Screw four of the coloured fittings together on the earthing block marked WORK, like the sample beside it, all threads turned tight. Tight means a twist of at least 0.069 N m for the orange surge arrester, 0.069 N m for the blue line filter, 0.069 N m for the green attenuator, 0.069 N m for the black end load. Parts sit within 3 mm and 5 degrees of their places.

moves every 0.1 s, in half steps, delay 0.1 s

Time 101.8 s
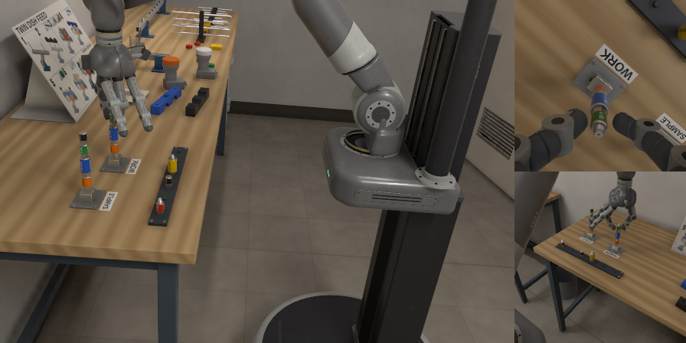C528 R422632551500600500567500426024t500475676i530625657m500523678r470624657e518539556

R500500500500448500500t500505500
Rt500505500m500495500
R500500500500498500500t500501500m500495500
R500500500500500500500
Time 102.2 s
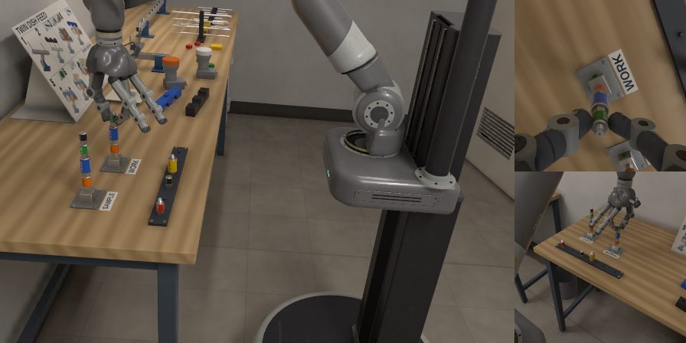C528 R422632551500600500587500451013t500480676i530625657m500517678r470624657e518539558

Rt500504498i500499501m500496498r500499501
Rt500509497i500494505m500490496r500494505
R500500500500522500500t500513495i500493506m500484493r500493506
R500500500500554500500i500492506m500484493r500492506
R500500500500580500500i500492506m500483493r500492506
